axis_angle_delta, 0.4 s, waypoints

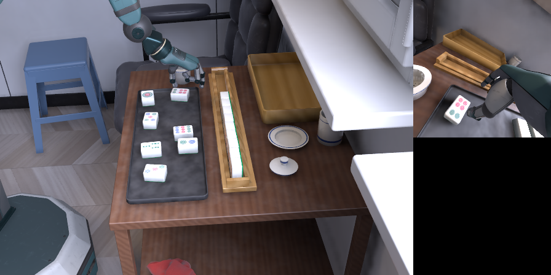R 619 230 71, -1 22 -98, 100 7 1, 42, tips 15 8 125, 15 85 126, 7 44 74. Camera 930 -972 779, -17 79 -59, 98 19 -3

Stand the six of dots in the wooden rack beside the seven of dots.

position: -3.3 1.2 -2.0; rotation: 0.81 0.20 -0.55 4.2; gripper: 4.2; thumb: 0.0 0.0 0.0; index: 0.0 0.0 0.0; middle: 0.0 0.0 0.0
